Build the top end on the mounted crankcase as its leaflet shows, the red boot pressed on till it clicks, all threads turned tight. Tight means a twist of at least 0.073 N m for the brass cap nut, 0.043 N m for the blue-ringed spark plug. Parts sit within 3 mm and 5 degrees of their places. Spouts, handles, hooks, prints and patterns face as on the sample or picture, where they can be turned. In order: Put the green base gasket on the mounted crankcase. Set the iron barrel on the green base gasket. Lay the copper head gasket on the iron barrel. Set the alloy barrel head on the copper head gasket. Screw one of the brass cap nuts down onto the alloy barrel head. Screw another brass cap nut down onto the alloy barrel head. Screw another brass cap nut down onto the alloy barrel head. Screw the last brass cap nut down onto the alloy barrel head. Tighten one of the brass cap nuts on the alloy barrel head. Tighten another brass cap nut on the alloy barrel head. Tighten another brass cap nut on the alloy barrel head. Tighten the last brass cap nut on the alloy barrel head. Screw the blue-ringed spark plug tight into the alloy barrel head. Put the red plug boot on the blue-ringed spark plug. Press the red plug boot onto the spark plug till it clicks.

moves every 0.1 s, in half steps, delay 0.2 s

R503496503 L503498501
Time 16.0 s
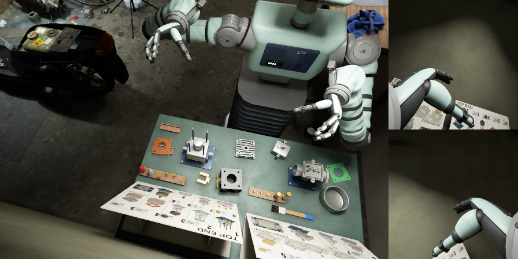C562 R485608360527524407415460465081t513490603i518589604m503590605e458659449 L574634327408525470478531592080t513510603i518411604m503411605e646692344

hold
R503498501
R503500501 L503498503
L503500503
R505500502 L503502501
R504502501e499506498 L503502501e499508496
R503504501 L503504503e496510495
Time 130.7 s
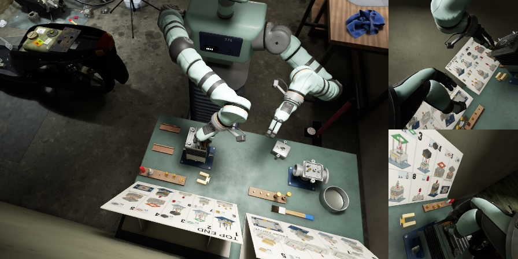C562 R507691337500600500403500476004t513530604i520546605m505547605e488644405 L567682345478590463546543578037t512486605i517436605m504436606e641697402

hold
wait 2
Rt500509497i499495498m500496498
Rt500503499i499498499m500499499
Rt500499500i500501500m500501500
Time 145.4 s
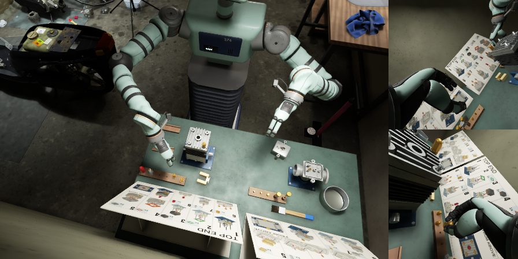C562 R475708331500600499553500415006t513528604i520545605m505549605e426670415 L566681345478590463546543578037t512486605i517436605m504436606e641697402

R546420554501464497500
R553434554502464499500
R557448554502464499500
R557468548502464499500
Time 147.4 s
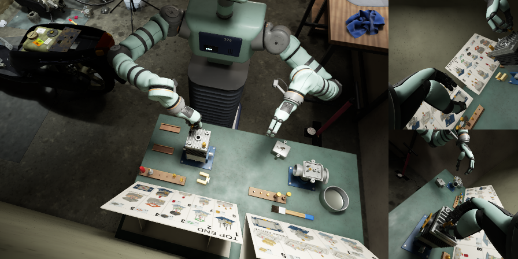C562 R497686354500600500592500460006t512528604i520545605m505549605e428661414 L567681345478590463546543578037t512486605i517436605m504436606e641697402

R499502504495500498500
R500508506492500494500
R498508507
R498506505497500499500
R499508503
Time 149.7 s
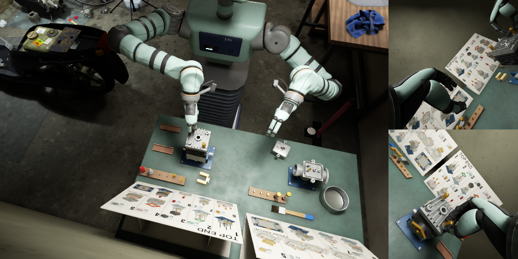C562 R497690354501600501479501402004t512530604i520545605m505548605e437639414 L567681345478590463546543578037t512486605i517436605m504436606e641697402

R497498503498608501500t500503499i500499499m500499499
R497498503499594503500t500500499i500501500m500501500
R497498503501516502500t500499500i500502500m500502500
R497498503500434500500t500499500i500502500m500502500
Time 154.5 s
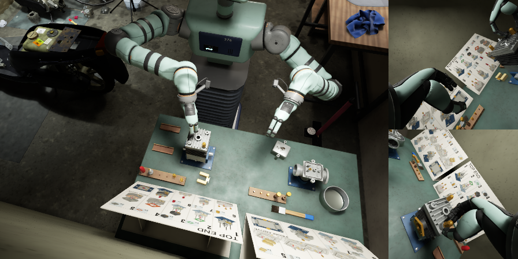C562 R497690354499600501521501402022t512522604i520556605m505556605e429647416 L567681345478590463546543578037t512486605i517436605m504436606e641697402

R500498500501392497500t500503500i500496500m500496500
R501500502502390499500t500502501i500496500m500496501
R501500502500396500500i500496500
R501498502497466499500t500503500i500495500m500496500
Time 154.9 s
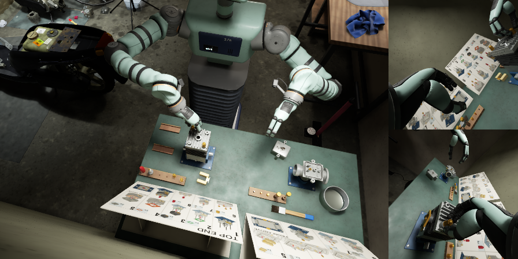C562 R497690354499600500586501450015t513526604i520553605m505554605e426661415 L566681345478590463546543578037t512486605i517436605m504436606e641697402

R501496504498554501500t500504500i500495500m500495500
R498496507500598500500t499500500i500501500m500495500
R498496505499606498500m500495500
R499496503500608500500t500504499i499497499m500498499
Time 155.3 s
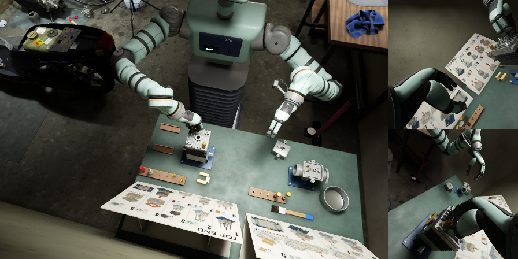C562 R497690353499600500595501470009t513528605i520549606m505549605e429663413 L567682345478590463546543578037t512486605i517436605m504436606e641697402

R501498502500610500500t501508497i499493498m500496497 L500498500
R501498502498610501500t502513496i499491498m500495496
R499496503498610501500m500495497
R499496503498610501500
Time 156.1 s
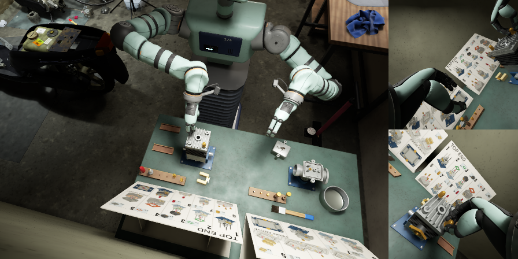C562 R497690354501600501463501407005t512530604i521548606m505547605e441635414 L567681345478590463546543578037t512486605i517436605m504436606e641697402

R497496503499604503500t500500499i500501500m500501500
R499494503499536503500t500499500i500502500
R499496503501446502500t500499500i500502500m500502500
R495496504500402500500t501498500i500502500m500502500
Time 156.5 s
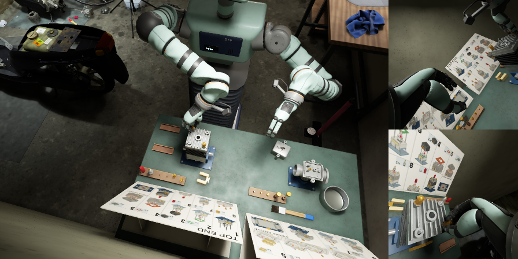C562 R497690354501600500407501464007t512529604i521548606m505548605e466626412 L567681345478590463546543578037t512486605i517436605m504436606e641697402

R495496504499392498500t501496500i500505500m500505500
R499496503500390500500t501494500i500507500m500507500
R501496502500390500500m500505500
R501498502499390498500t500498500i499503499
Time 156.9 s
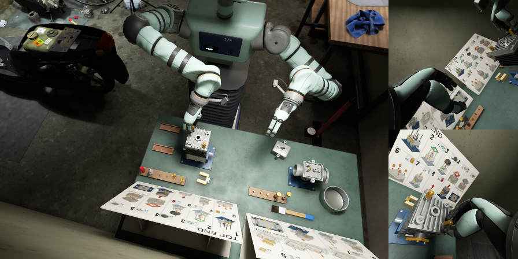C562 R497690354500600501434501425011t512527604i521550606m505550605e449630414 L566681345478590463546543578037t512486605i517436605m504436606e641697402

R499498503499390498500t500502500i499498499m500499500
R496498501499390498500t500505500i499496500
R496498501499390498500t500501500i500500501m500499500
R498498501499390498500t500504500i500496500m500496500
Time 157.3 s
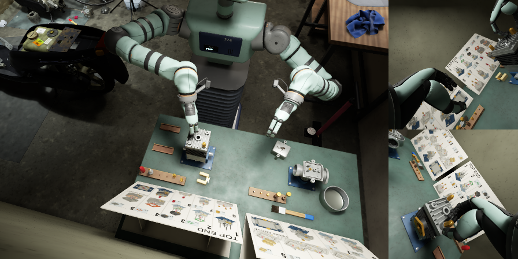C562 R497690354499600501521501402021t512523604i520556605m505556605e429646417 L567681345478590463546543578037t512486605i517436605m504436606e641697402

R500496500499392498500t500504500i500494500m500496500
R501498502499392498500m500495500
R501498502499396498500t500504500i500495500m500495500
R499498503500464500500t500504500i500500499m500495500
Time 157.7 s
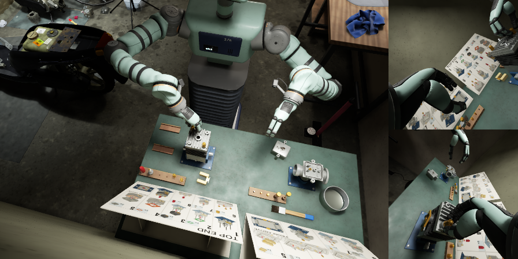C562 R497690354499600500581501441014t513526604i520553605m505553605e426659415 L566681345478590463546543578037t512486605i517436605m504436606e641697402

R499498504500552500500t500501500i500497499m500500499
R498496505501598502500t500506498i499496499m500500499
R498496505500608500500t501511496i499493498m500498498
R499498503497608499500t502511496m500495498
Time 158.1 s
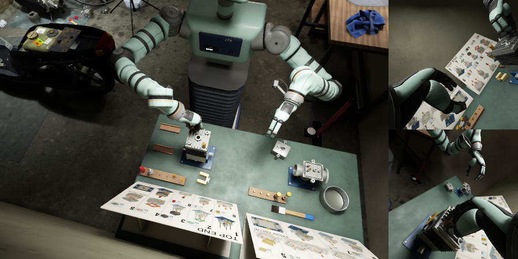C562 R497690354499600500595501470008t513529605i520549605m505548605e429662413 L567682345478590463546543578037t512486605i517436605m504436606e641697402

R501496502498608501500t502510496i498492497m499494497
R501496502500610500500m499494498
R500496500499610498500
R500496500497610499500t502510497m500496499
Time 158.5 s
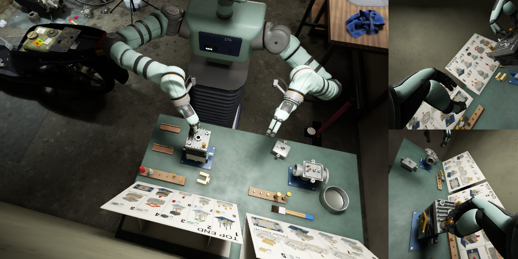C562 R497690354499600501544501410005t512531604i521548605m505549604e426649418 L566681345478590463546543578037t512486605i517436605m504436606e641697402

R499496503500610500500
R499496503500610500500
R499496503500610500500t502510497i499495499m500498499
R497496503500610500500t501504499i500498500m500499500
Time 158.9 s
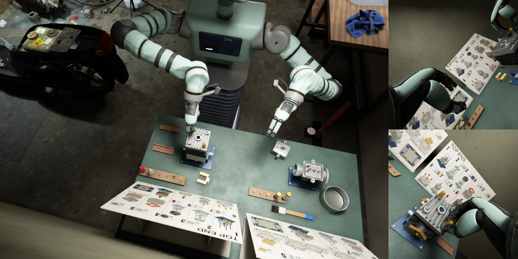C562 R497690354500600501463501407005t513530604i520547605m505547604e442634414 L567681345478590463546543578037t512486605i517436605m504436606e641697402

R497496503499606503500t500499500i500501500m500501500
R499496503498570501500
R499496503498526501500t500499500i500502500m500502500
Rt500498500i500502500m500502500
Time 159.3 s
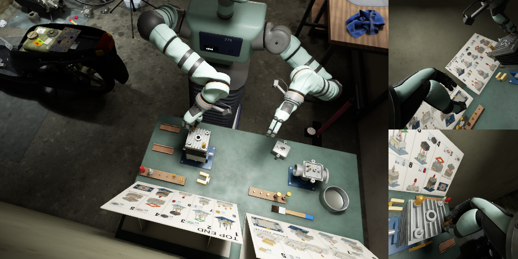C562 R497690354500600501406500465007t513529604i521548606m505547605e467625413 L567681345478590463546543578037t512486605i517436605m504436606e641697402

R498496505500500500500t500496500i500505500m500505500
Rt501494499i500506499m500506500
R501498502t501496500i500505500m500505500
Rm500503500
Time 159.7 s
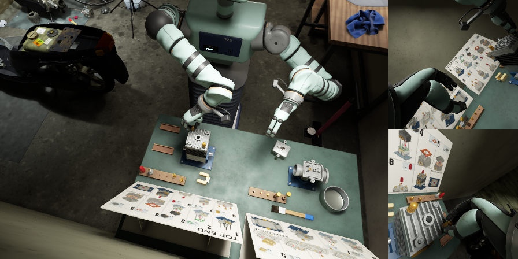C562 R497690354500600500403500476012t512526605i520551606m505550605e471625413 L566681345478590463546543578037t512486605i517436605m504436606e641697402

R497498503500468500500
R497498503501422497500
R497498503501396497500t500501500e387532499
R497498503499392498500
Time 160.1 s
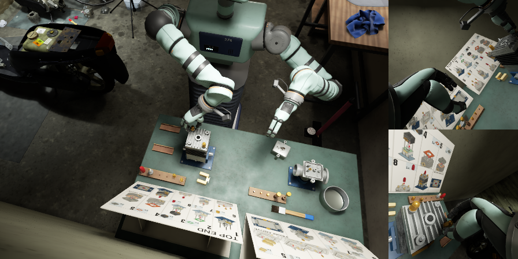C562 R497690354499600500404500473021t513522604i520556605m505555605e468625413 L567681345478590463546543578037t512486605i517436605m504436606e641697402

R499498503499392498500
R501496502499390498500
R499496503499390498500
R497498503499392498500t500501500i500498500
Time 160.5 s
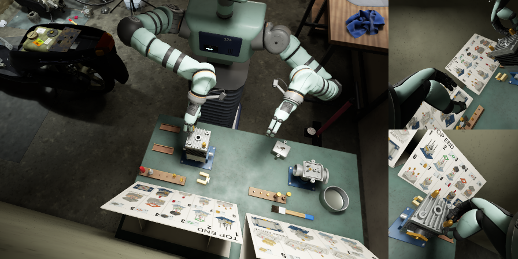C562 R497690354500600501449501414021t513523605i520556605m505555605e444633414 L566681345478590463546543578037t512486605i517436605m504436606e641697402

R496498501499392498500t500503499
R498498501499390498500t500501500
R500498500499390498500t500504500i500494500m501496500
R500498500501392497500
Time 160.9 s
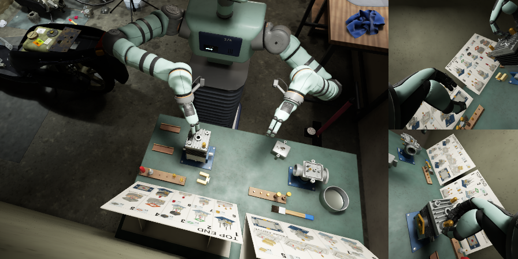C562 R497690354499600501538501408019t513524604i520554606m505555605e427649418 L566681345478590463546543578037t512486605i517436605m504436606e641697402

R501500502502390499500t500504500i499494499m500496500
R501500502499392498500t500504500i499493499m500496500
R501498502499456498500t500504500i500499500m500496500
R499498503500546500500t499499500m500496500
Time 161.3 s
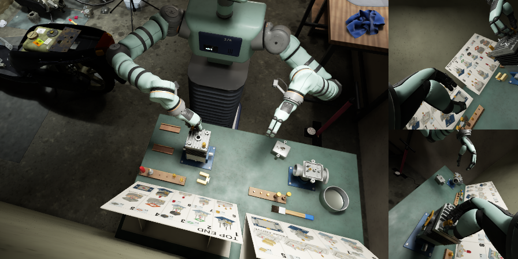C562 R497690354499600501594501466011t513527604i520549606m506552605e429661413 L566681345478590463546543578037t512486605i517436605m504436606e641697402

R498496505499596503500m500496501
R498496505498608501500m500495500
R499498503497608499500t500505499i499497499m500499499
R501498502499608498500t501510497i499494498m499497497
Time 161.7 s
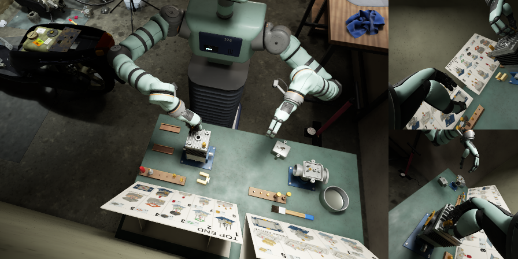C562 R497690354499600501588501453009t513527605i521549606m506548606e427660415 L566681345478590463546543578037t512486605i517436605m504436606e641697402

R501498502500610500500t501514496i498493498m499495497
R499496503500610500500t502513496
R499496503498608501500
R498496501499610503500i499494498
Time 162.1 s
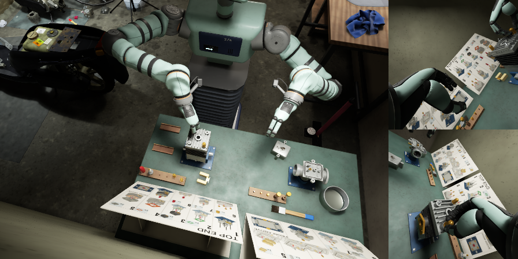C562 R497690354500600501525501403005t512529604i520547605m505547605e429645417 L566681345478590463546543578037t512486605i517436605m504436606e641697402

R498496501501610502500
R498496501501610502500t501510497i499495498m500496498
R499496503499610503500t501505499i499498499m500498499
R499496503499606503500t501500500i500501500m500501500
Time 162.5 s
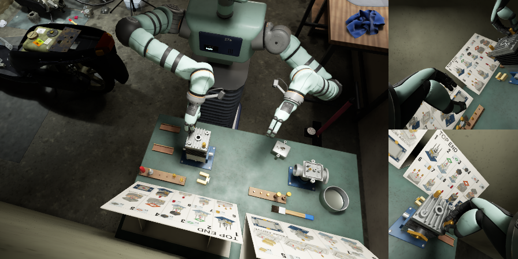C562 R497690354501600501446501416005t512530604i520546605m505547605e448631414 L567681345478590463546543578037t512486605i517436605m504436606e641697402

R499496503498542501500t500499500i500502500
R499496503500454500500t500499500i500502500m500502500
R495498504502404499500t500498500i500503500m500502500
R497496503499392498500t500496500i500504500m500504500
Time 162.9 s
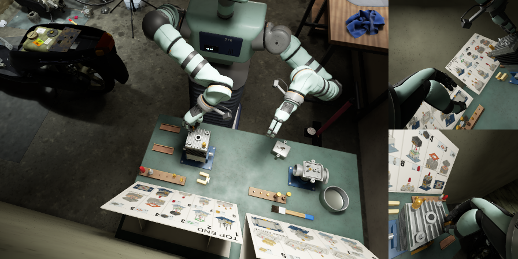C562 R497690353500600500407500464008t512528605i520548605m505549605e467625413 L567682345478590463546543578037t512486605i517436605m504436606e641697402

R499496503499390498500t500493500i500507500m500507500
R501496502499390498500t501494500
R501498502499390498500t501498500
R499498503499390498500t501502500i500499500m500499500
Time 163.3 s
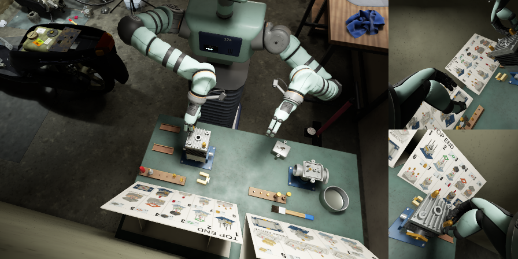C562 R497690354500600501458501409016t512524605i520552605m505552605e444632414 L566681345478590463546543578037t512486605i517436605m504436606e641697402

R497496503499390498500t500503500
R496496501499390498500i500499500m500499500
R498498501499390498500t500506500i500495500m500495500
R498498501499392498500
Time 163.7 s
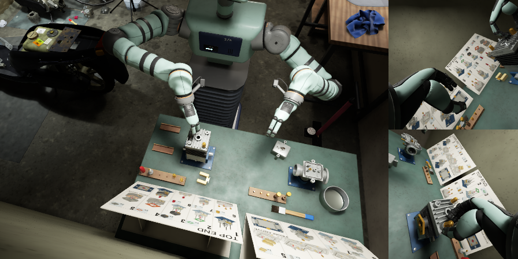C562 R497690354499600501539501408019t513523605i520554605m505555605e427648418 L566681345478590463546543578037t512486605i517436605m504436606e641697402

R501498502499392498500t500505500i500495500m500495500
R501498502499394498500t500505500i500494500m500495500
R501496502499456498500t500502500i499499500m501495500
R501498502500544500500t499500500m501497500
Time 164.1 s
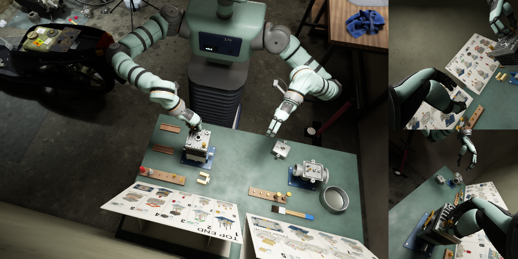C562 R497690354499600500594501466010t513528605i521550606m505550605e429661414 L566681345478590463546543578037t512486605i517436605m504436606e641697402

R498498505501596502500t499507498i499497499m500499499
R498496505498608501500t500512496i499494498m499498498
R499496504498608501500t502515495i499492497m499495497
R501496502499608498500t503513495
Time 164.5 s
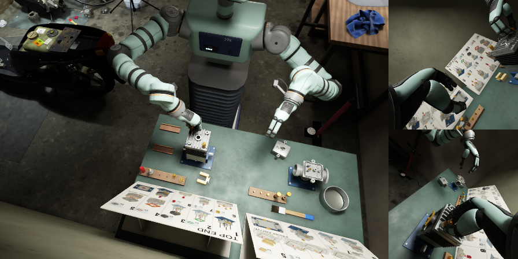C562 R497690353499600501588501453008t512528605i520549606m506547606e427659415 L566681345478590463546543578037t512486605i517436605m504436606e641697402

R501496502499610498500t504512496
R501496502498610501500t505512496
R501496502499610503500
R501496502501608502500
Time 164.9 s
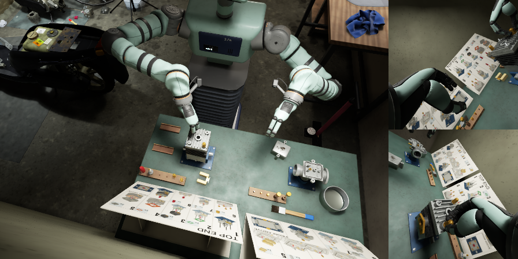C562 R497690354500600501526501403004t511531604i521548605m505547605e429644418 L566681345478590463546543578037t512486605i517436605m504436606e641697402

R500496500501608502500
R500496500499610503500t504511496i498494498m500497498
R500496500499610503500t502505498i499497499m500499499
R498496501501608502500t500501500i500501500m500501500
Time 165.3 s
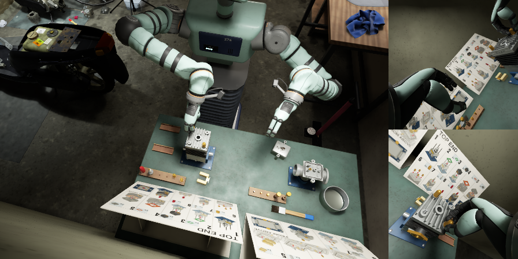C562 R497690354501600501446501416005t511530604i521548605m505546605e448630414 L566681345478590463546543578037t512486605i517436605m504436606e641697402

R499494503501576502500t500499500m500501500
R501494502499532503500t501499500i500502500m500502500
Rt502498500i500503500m500502500
Rt502497500i500505500m500504500
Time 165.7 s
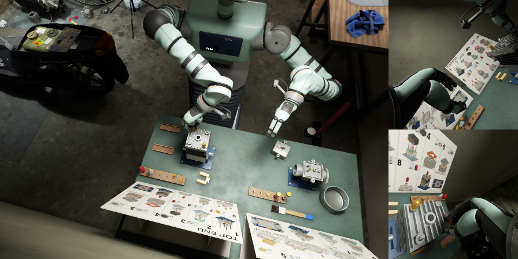C562 R497690354500600500404500473008t510528605i520549605m505548605e470625413 L567681345478590463546543578037t512486605i517436605m504436606e641697402

Rt502494500i500506500m500507500
Rt502495499i500505500
Rt501497500
R499498503501480497500t501500500
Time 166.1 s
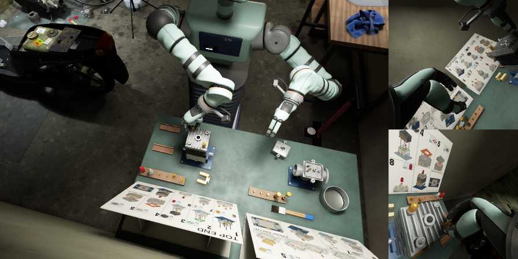C562 R497690353500600500403500476016t511525605i520553605m505552605e472625413 L566681345478590463546543578037t512486605i517436605m504436606e641697402

R497498503501436497500
R495498504500404500500
R496496506500392500500
R499496504499392498500
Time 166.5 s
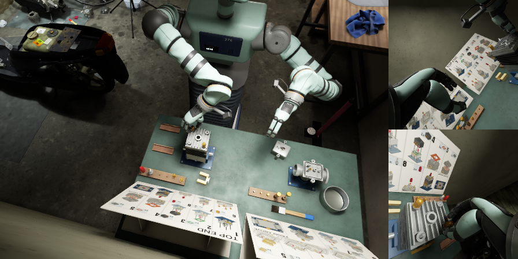C562 R497690353500600501411501455021t513522604i520556605m505556605e465625413 L567681345477590463546543578037t512486605i517436605m504436606e641697402

R499498503499392498500
R498498501499392498500
R498498501499392498500
R497498503500392500500t500501500
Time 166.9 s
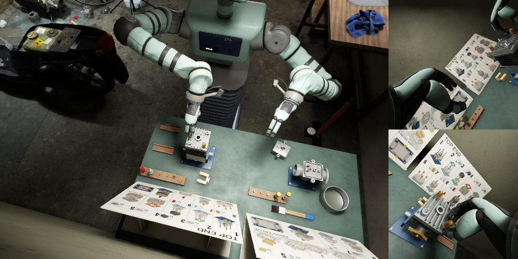C562 R497690354500600501472500404021t513522604i520556605m505556605e440634415 L566681345478590463546543578037t512486605i517436605m504436606e641697402

R497498503500390500500t500506499i499498500m500499500
R498498501501390497500t500505500i500496500m500497500
R498498501501392497500t500504500i500496500m500496500
R500498500501392497500t500503500i500496500m500496500
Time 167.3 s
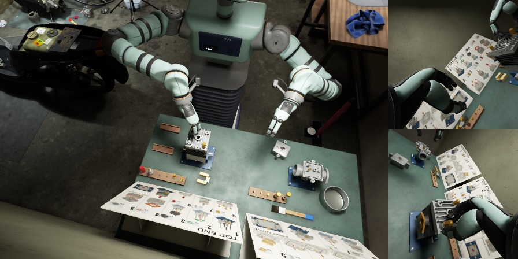C562 R497690354498600500552501415020t513524604i520556605m505556605e426649418 L566681345478590463546543578037t512486605i517436605m504436606e641697402

R501498502502390499500t500503500i500495500m500496500
R501498504499432498500t500503500i500495500m500496500
R501498504500520500500i500495500m500496500
R499498504501584502500t500499500i500495500m500496500
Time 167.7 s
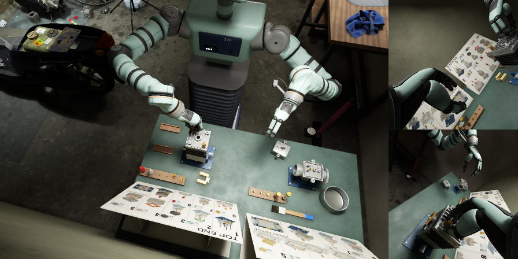C562 R497690354499600501598501481010t513529604i520551605m505551605e431661412 L566681345478590463546543578037t512486605i517436605m504436606e641697402

R498498505498606501500i499500500m500496501
R499498503498610501500t500504499i499498499m501500500
R499498503500608500500t501509498i499496498m500498498
R499498503499608498500t501513496i499493497m500495496
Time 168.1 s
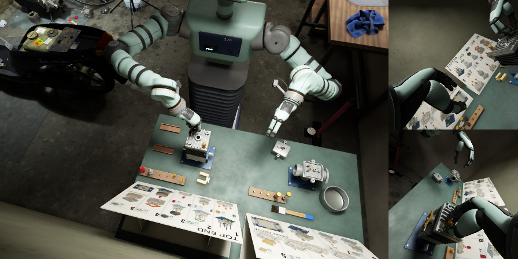C562 R497690354499600501581501441008t513527605i521547606m505548606e426656416 L566681345478590463546543578037t512486605i517436605m504436606e641697402

R499498503498610501500t502513496m499494497
R499496503498610501500
R499496503498610501500
R498496501500610500500
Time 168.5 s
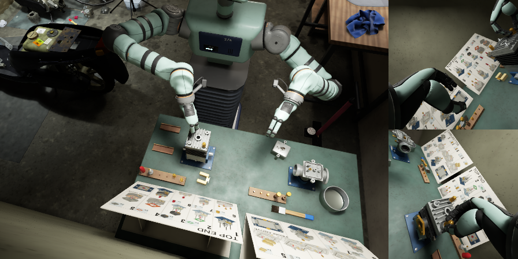C562 R497690354500600501512501401005t513530604i521546605m505548605e431640417 L566681345478590463546543578037t512486605i517436605m504436606e641697402

R498496501500610500500t501511496
R496496501501610502500t500506498i499497499m500497499
R497496503501608502500t500501500i500499500m501500500
R499496503498566501500t500499500i500501500m500502500
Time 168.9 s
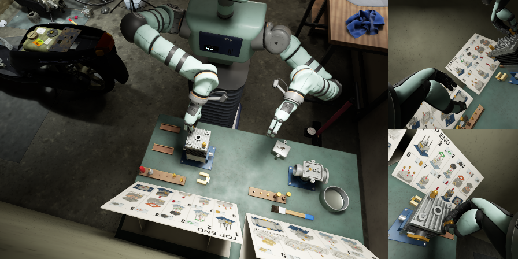C562 R497690354501600501434501425004t513530604i521546605m505547605e453627414 L567681345478590463546543578037t512486605i517436605m504436606e641697402

R499496503498480501500i500502500m500502500
R498496505500416500500t500499500i500503500m499502500
R495498504499394498500t500498500i500503500m500503500
R499498503499390498500t500494500i500508500m500507500
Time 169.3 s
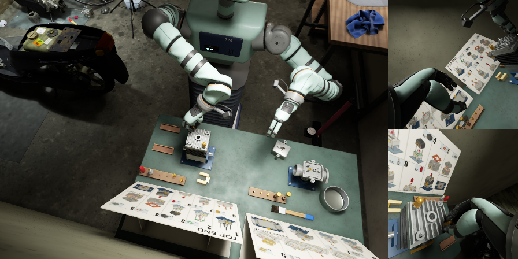C562 R497690354500600501411500455008t513528605i521548605m505549605e465624413 L567682345477590463546543578037t512486605i517436605m504436606e641697402

R501496502499390498500t500493500
R501496502499390498500t500496500i499505500
R499498503499390498500m501501500
R497498503499390498500t500504499i499499500
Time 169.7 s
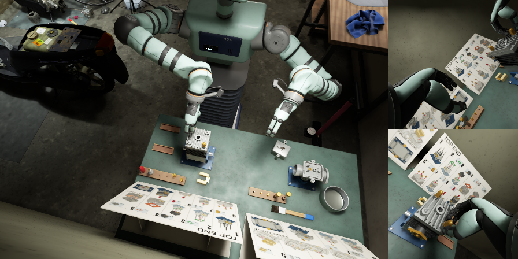C562 R497690354500600501472501404019t513524605i521554605m505555605e441633415 L566681345478590463546543578037t512486605i517436605m504436606e641697402

R497496503499390498500t500509498i499497499m500497499
R498496501499390498500t500505500i500497500m500496500
R497498499499390498500i500497500m500496500
R500498500499392498500t500501501i500498501m500496501
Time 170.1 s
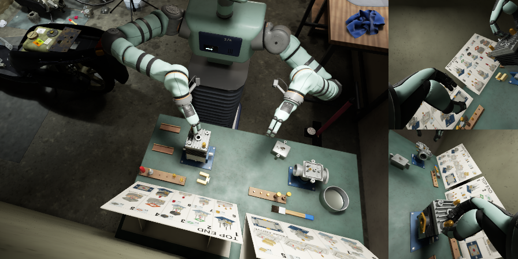C562 R497690354499600501552501414018t513525604i520555605m505556605e426648418 L566681345478590463546543578037t512486605i517436605m504436606e641697402

R501498502499392498500t500497500i500497500m500496500
R501496502499432498500i500496500m500495500
R501496504500518500500i500495500m500495500
R498496505501584502500i500496500m500495500
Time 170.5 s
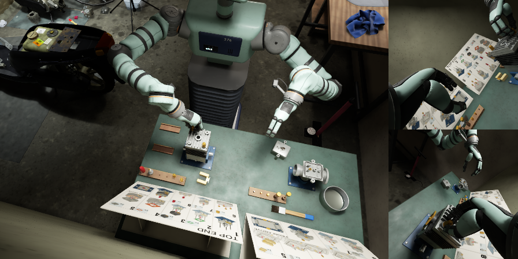C562 R497690354499600500595501470012t513528604i520552605m505551605e431661412 L566681345478590463546543578037t512486605i517436605m504436606e641697402

R496496506498606501500i500495500m500495500
R498498505497610499500t500503500i500499499m500498499
R499498503499610498500t500507498i499497498m500496497
R499498503500610500500t501512497i499495498m499494496
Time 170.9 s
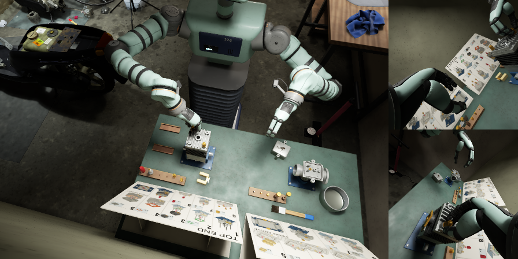C562 R497690354499600501581501441011t513525604i520548606m505547606e426655416 L567681345478590463546543578037t512486605i517436605m504436606e641697402

R497496503498610501500m499493496
R497496503498610501500
R497496503498610501500m500492496
R497496503499610503500i499495498
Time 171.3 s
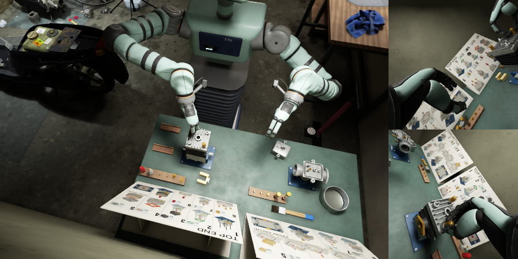C562 R497690354500600501512501401006t513529604i520546605m505548606e432640418 L567681345478590463546543578037t512486605i517436605m504436606e641697402

R497496503499610503500
R498496505499610503500t500505499i499498499m499496498
R498496505499610503500t500501500i500501500m499500500
R499494504499590503500t500499500i500501500m499501500
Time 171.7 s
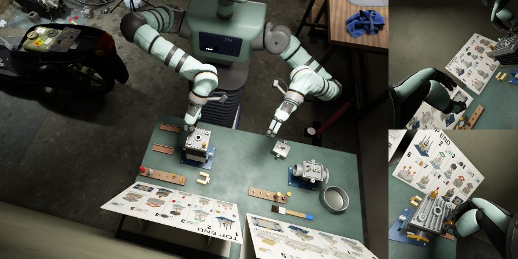C562 R497690353501600501443501418005t514529604i520546605m506548605e453627414 L567681345478590463546543578037t512486605i517436605m504436606e641697402

R499494504499546503500t500499500i500502500m500502500
Rt500498500i500502500m500502500
Rt500497500i500503500m500502499
Rt500494500i500508500m500506499
